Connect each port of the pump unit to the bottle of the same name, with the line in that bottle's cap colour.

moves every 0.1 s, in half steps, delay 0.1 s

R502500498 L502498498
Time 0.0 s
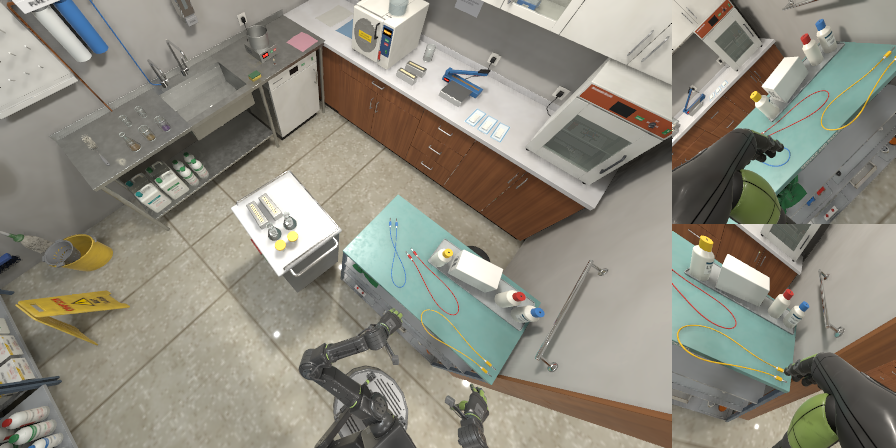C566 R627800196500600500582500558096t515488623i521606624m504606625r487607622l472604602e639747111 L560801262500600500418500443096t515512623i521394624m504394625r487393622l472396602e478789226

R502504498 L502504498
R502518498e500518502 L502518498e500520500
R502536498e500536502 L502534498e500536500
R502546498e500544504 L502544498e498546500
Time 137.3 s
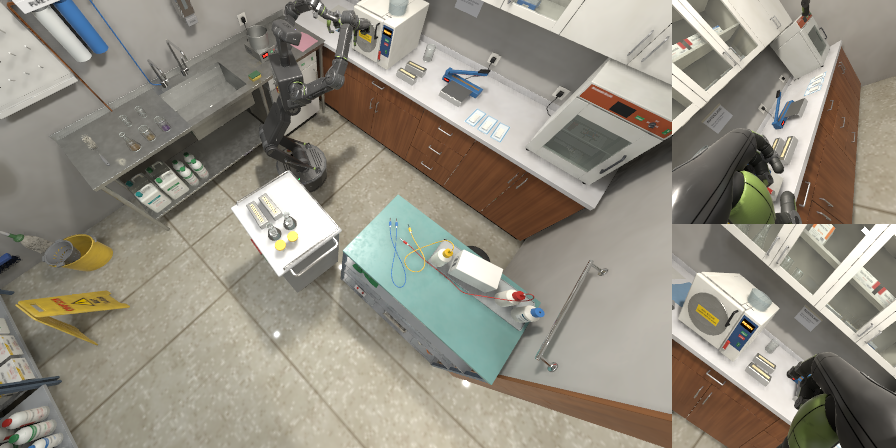C566 R542739667517597519563474573071t515488623i515604624m507543574r490540566l479539560e500748584 L506768730525597497404526509012t517472607i517434608m506456574r490460566l478461560e423765783

B549500451
B552501449
B554501446
B555500444
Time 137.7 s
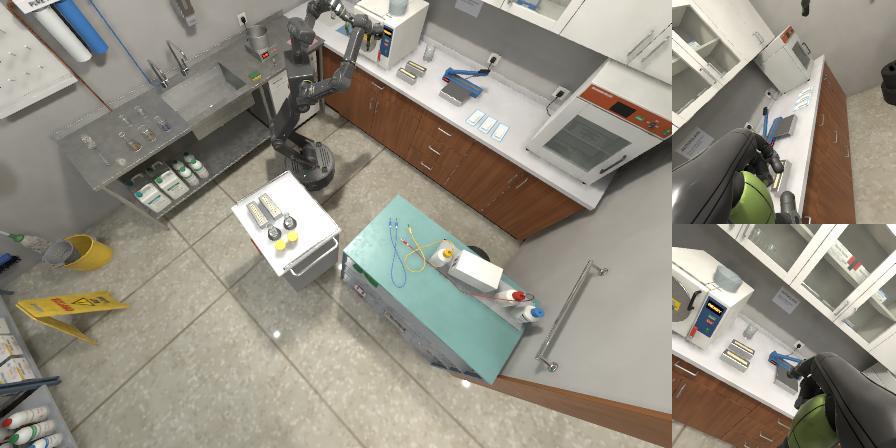C566 R563739654520597517574474562071t515488623i515604624m507543574r490540566l479539560e509748580 L537768722525597493406526524012t517472607i517434608m506456574r490460566l478461560e462765788

B556500444
B558501442
B559501440
B560500440
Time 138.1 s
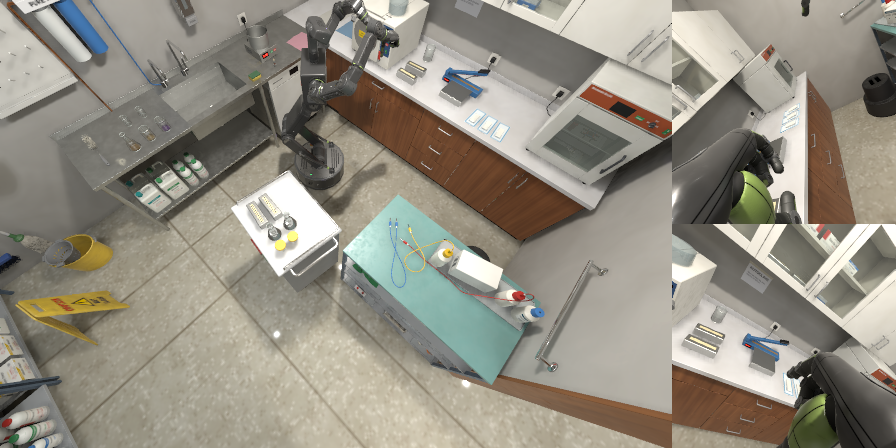C566 R584739636522597513584474548071t515488623i515604624m507543574r490540566l479539560e517748572 L571768708523597489412525540012t517472607i517434608m506456574r490460566l478461560e508765785

B561500440
B561500439
B561500439
B560500439
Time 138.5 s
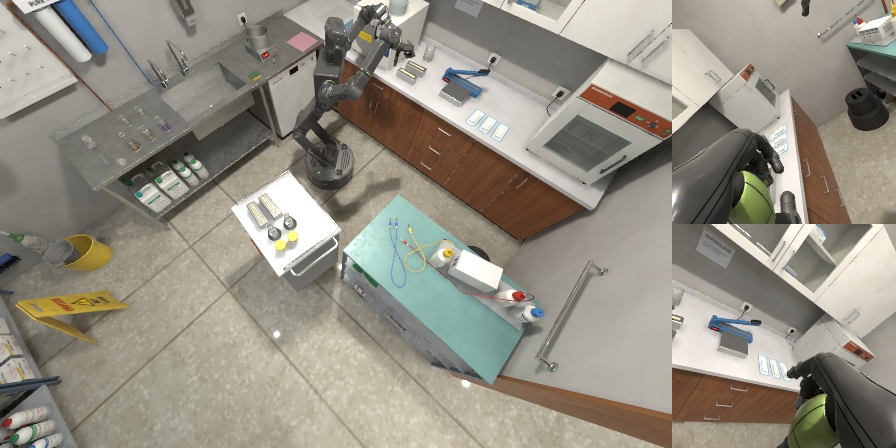C566 R603739613524597508591474532071t515488623i515604624m507543574r490540566l479539560e525748563 L604768686521597485421525556012t517472607i517434608m506456574r490460566l478461560e556765774

B559500440
B559500441
B557501443
B556501443
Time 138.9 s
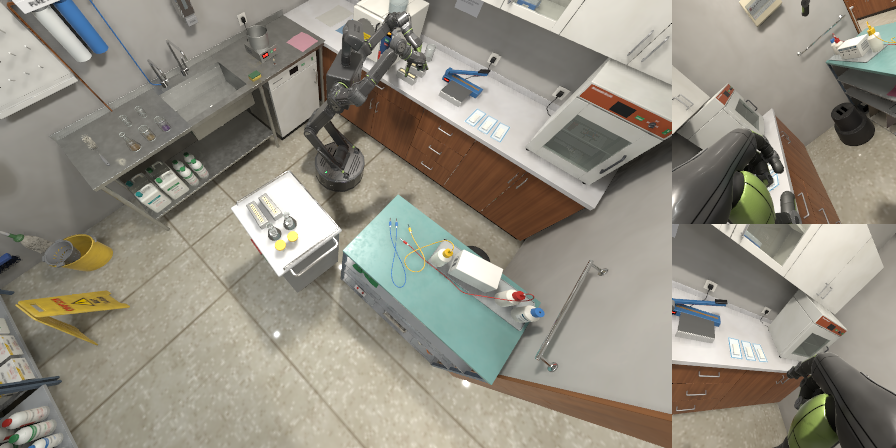C566 R616739588525597504596474514071t515488623i515604624m507543574r490540566l479539560e530748552 L630768659517597482433525570012t517472607i517434608m506456574r490460566l478461560e600764754

B554500445
B554500447
B551501450
B548501452
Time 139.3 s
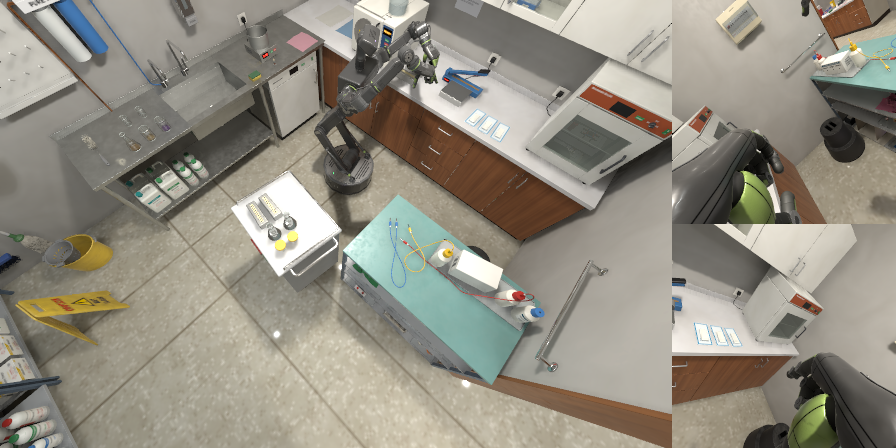C566 R624739563526597499597474498071t515488623i515604624m507543574r490540566l479539560e534748542 L650768630514597479446525580012t518472607i517434608m506456574r490460566l478461560e637765729

B545501454
B542501457
B540501460
B536501464
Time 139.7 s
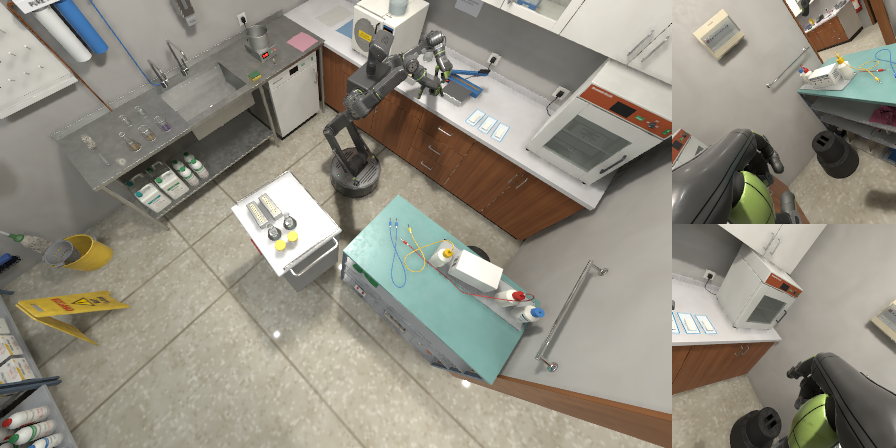C566 R628739541525597496595474485071t515488623i515604624m507543574r490540566l479539560e535748533 L663768605511597477457525587012t518472607i517434608m506456574r490460566l478461560e664764704

B533501467
B529500471
B526501474
B522501478
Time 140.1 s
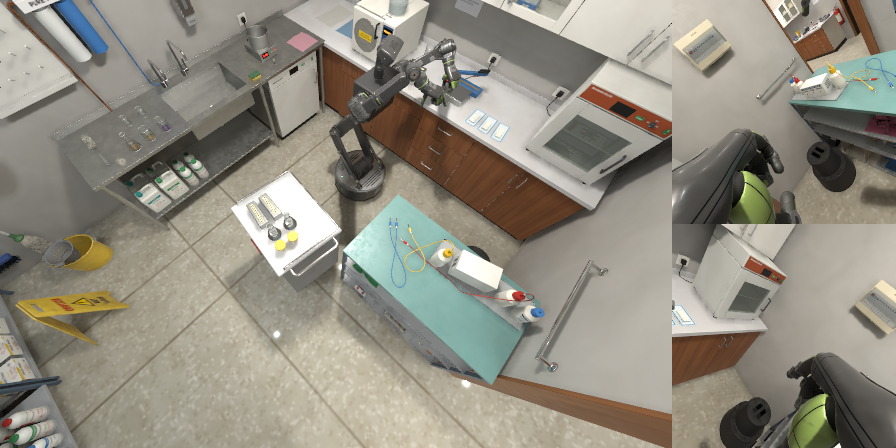C566 R629739525525597493593474475071t515488623i515604624m507543574r490540566l479539560e536748526 L670769585509597476466525591012t517472607i517434608m506456574r490460566l478461560e681764682

B518501482
B514500486
B510501490
B506501494
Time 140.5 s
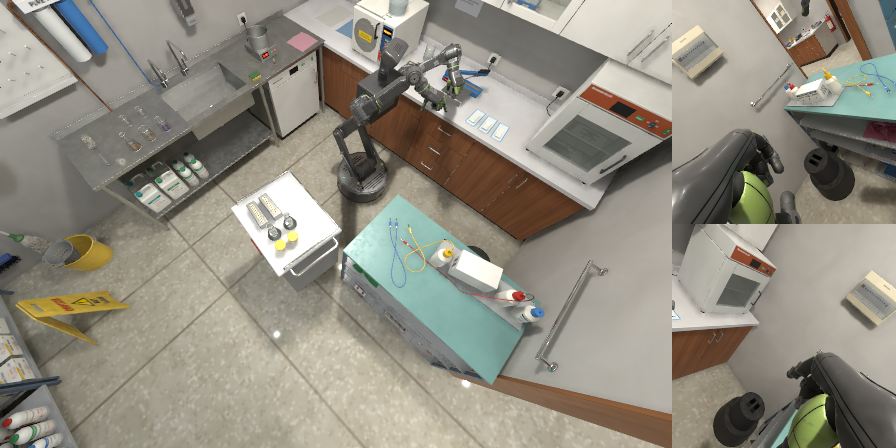C566 R628739517524597492592474470071t515488623i515604624m507543574r490540566l479539560e535748523 L672768575507597476471525592012t518472607i517434608m506456574r490460566l478461560e690764670

hold
hold
hold
hold
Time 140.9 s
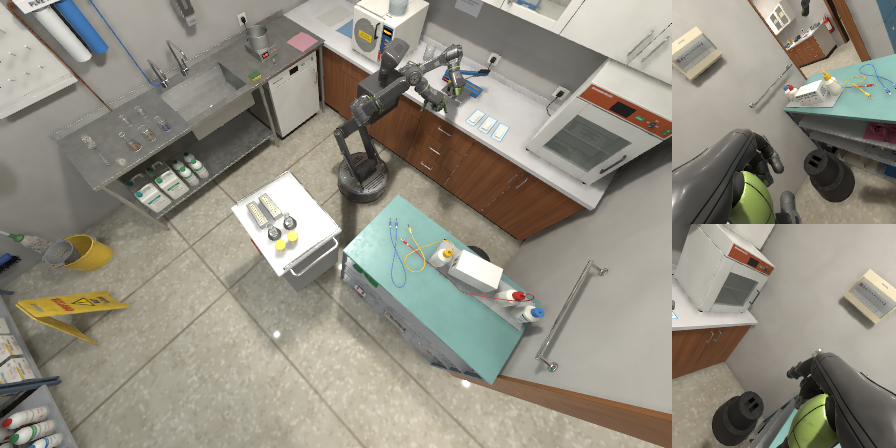C566 R628739516525597492592474470071t515488623i515604624m507543574r490540566l479539560e536748522 L672768574507597476471526592012t518472607i517434608m506456574r490460566l478461560e692764668

hold
hold
hold
hold
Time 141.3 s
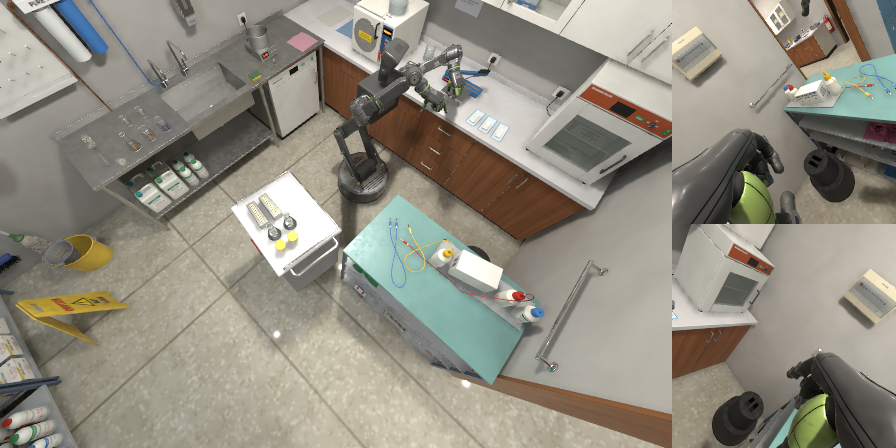C566 R628739516524597492592474470071t515488623i515604624m507543574r490540566l479539560e536748522 L673768573507597476471525592012t517472607i517434608m506456574r490460566l478461560e692765667

hold
hold
hold
B505501498
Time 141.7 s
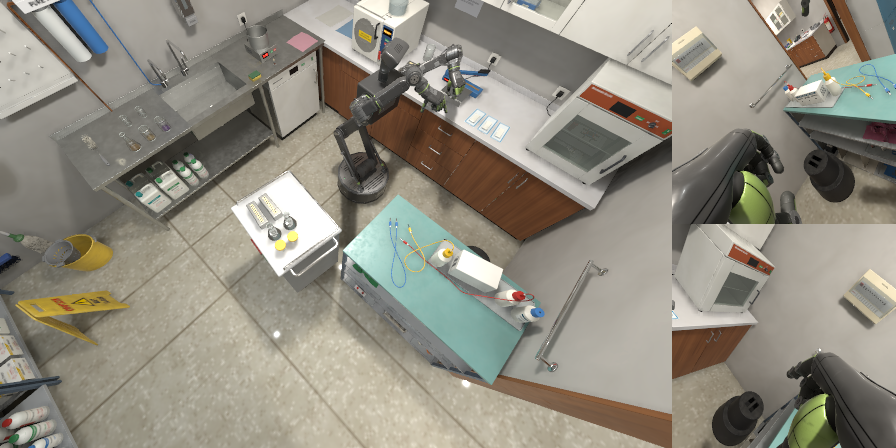C566 R628739516524597492592474470071t515488623i515604624m507543574r490540566l479539560e536748522 L672768574507597476471525592012t517472607i517434608m506456574r490460566l478461560e692765667

B513503494
B522506490
B529508486
B537509483
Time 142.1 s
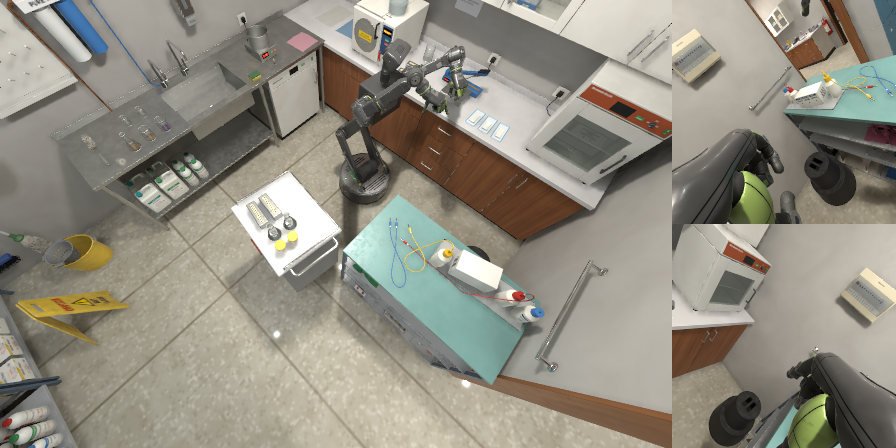C566 R630739512525596491591474468071t515488623i515604624m507543574r490540566l479539560e538748520 L676768568507597475474526593012t518472607i517434608m506456574r490460566l478461560e697765662

B542510480
B548512478
B551513476
B554513474
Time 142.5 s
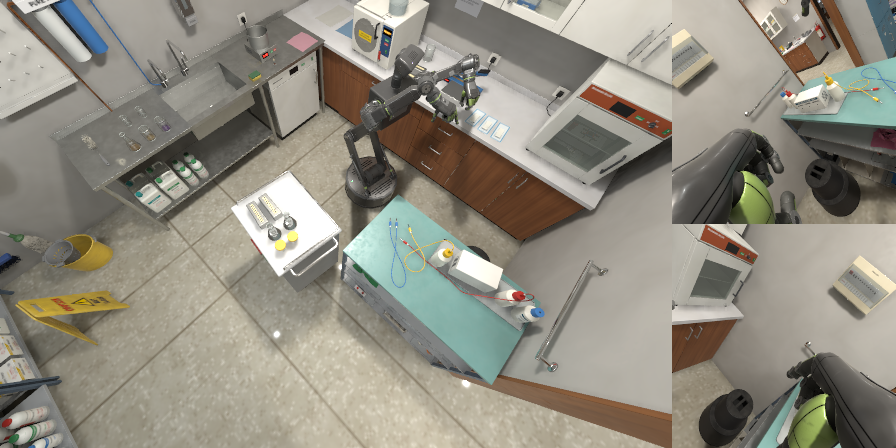C566 R640739496524597490589474462071t515488623i515604624m507543574r490540566l479539560e548748511 L689768549505597475479526594012t517472607i517434608m506456574r490460566l478461560e714765644

B555513473
B556513474
B555513475
B552513476
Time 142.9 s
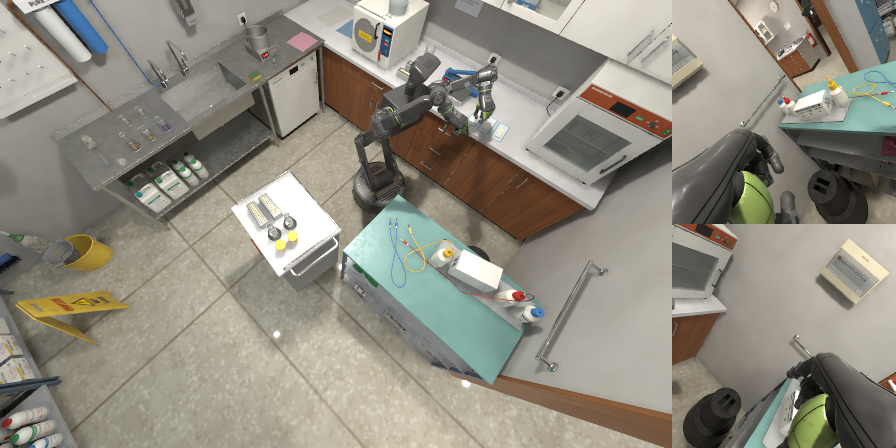C566 R650739476523597488585474455071t515488623i515604624m507543574r490540566l479539560e559748499 L704768525503597475487525596012t517472607i517434608m506456574r490460566l478461560e735765618

B547512477
B543511479
B537509483
B530507486
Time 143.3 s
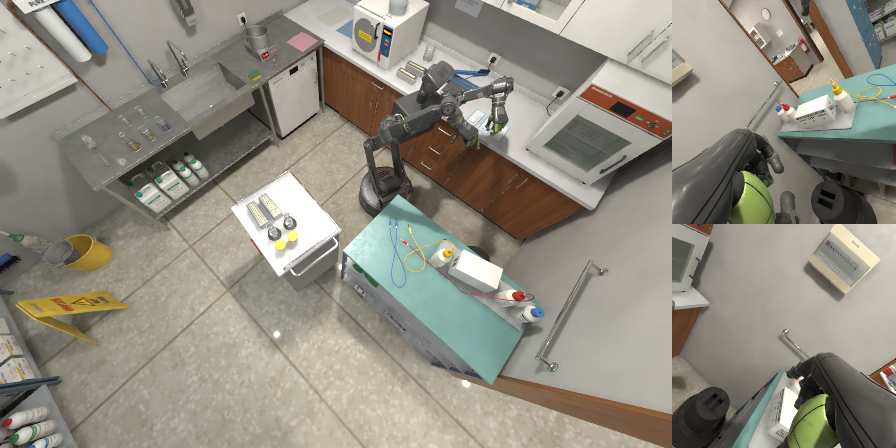C566 R657739459522597486582474449071t515488623i515604624m507543574r490540566l479539560e567748488 L714769504501597475494525597012t518472607i517434608m506456574r490460566l478461560e753764594

B523506489
B514504493
hold
B503502495
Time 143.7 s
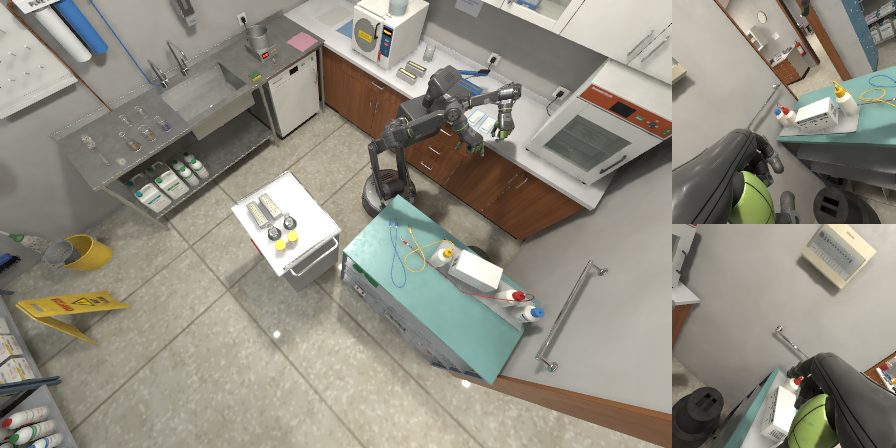C566 R660740451521597486581475447071t515488623i515604624m507543574r490540566l479539560e571748482 L718769495501597475497525597012t517472607i517434608m506456574r490460566l478461560e760764582

B508507486
B516513475
B523519465
B530523455
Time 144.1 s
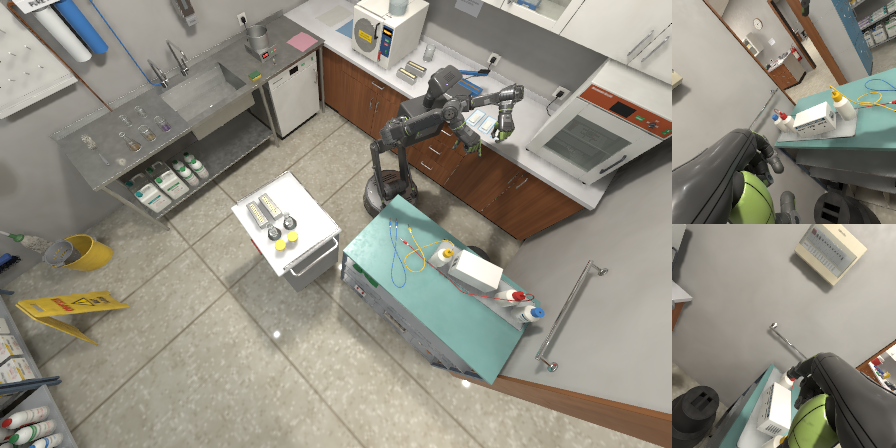C566 R656739450521596484578473443071t515488623i515604624m507543574r490540566l479539560e572748482 L716768490500597474502526597012t518472607i517434608m506456574r490460566l478461560e765765574

B536527446
B541530439
B544533433
B547534428
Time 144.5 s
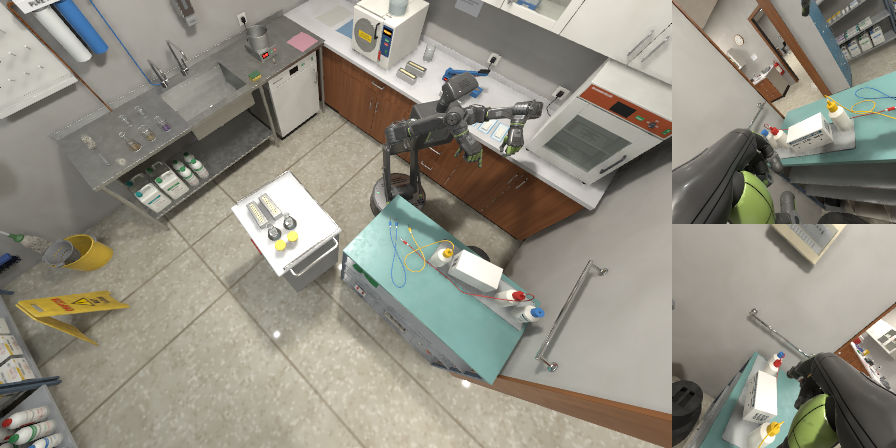C566 R654739436518597481567474430071t515488623i515604624m507543574r490540566l479539560e575748484 L721768466495597475518526595012t517472607i517434608m506456574r490460566l478461560e780765544

B549536425
B550537424
B551537423
B551536424
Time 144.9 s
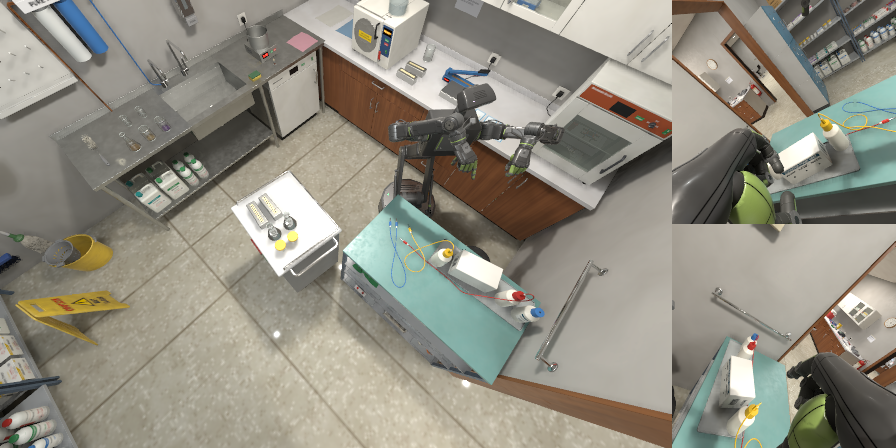C566 R646739422513597478549474416071t515488623i515604624m507543574r490540566l479539560e580748487 L717768436489597477540525588012t517472607i517434608m506456574r490460566l478461560e792765499

B548535427
R494498503 B545533431
B541531437
B536527445
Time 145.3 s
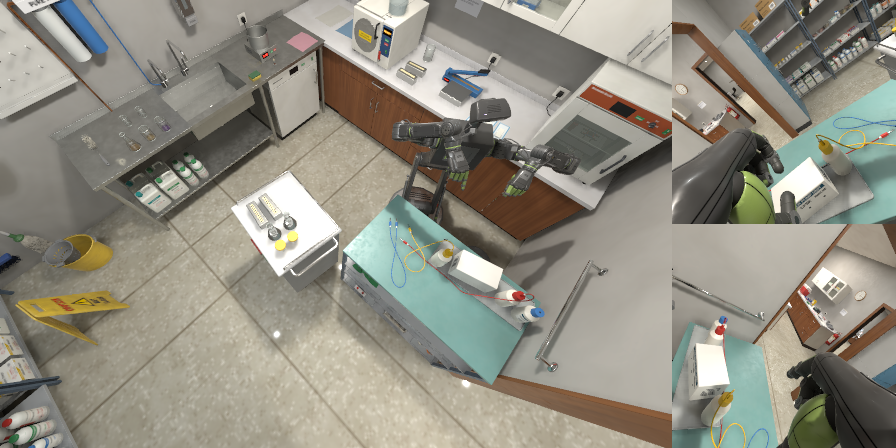C566 R634739410508597476529474408071t515488623i515604624m507543574r490540566l479539560e584748489 L707769407484597480559525577012t517472607i517434608m506456574r490460566l478461560e794764452

B531524452
B525520461
B518515472
B512509482
